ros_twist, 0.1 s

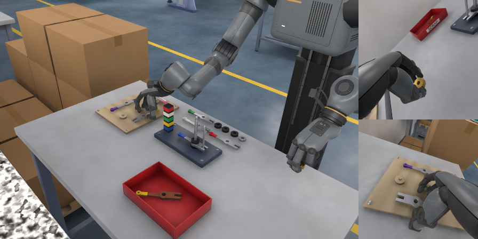R 634 -256 16, 32 3 -95, -8 -100 -6, 24, tips 17 18 107, 27 74 109, 6 44 75, -13 40 67. L 475 279 76, 1 0 -100, -100 4 -1, 21, tips 17 -27 123, 25 -65 125, 6 -64 125, -14 -42 56. Base. Camera 1130 561 619, -53 -65 -55, -78 62 2

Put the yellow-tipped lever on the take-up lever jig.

right_twist: {linear: {x: 0.004, y: -0.001, z: -0.033}, angular: {x: 0.00, y: 0.02, z: 0.03}}
right_gripper: {position: 0.022}
right_thumb: {thumb_x: 0.000, thumb_y: 0.009, thumb_z: -0.001}
right_index: {index_x: -0.002, index_y: -0.011, index_z: -0.001}
right_middle: {middle_x: 0.000, middle_y: 0.000, middle_z: 0.000}
right_ring: {ring_x: 0.000, ring_y: 0.000, ring_z: 0.000}
left_twist: {linear: {x: 0.000, y: 0.000, z: 0.000}, angular: {x: 0.00, y: 0.00, z: 0.00}}
left_gripper: {position: 0.006}
left_thumb: {thumb_x: 0.000, thumb_y: 0.000, thumb_z: 0.000}
left_index: {index_x: 0.000, index_y: 0.000, index_z: 0.000}
left_middle: {middle_x: 0.000, middle_y: 0.000, middle_z: 0.000}
left_ring: {ring_x: 0.000, ring_y: 0.000, ring_z: 0.000}
cmd_vel: {linear: {x: 0.000, y: 0.000}, angular: {z: 0.00}}
